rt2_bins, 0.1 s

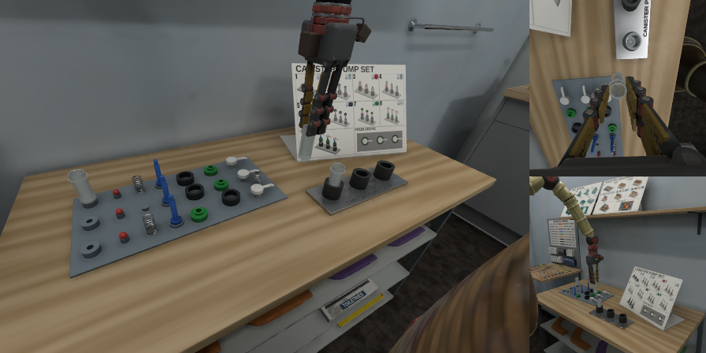R 577 -55 206, 0 1 -100, -98 -19 -1, 28. Base. Camera 156 201 397, 76 -29 -57, -32 -95 6

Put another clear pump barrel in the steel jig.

0 127 108 129 128 128 128 204 128 128 128
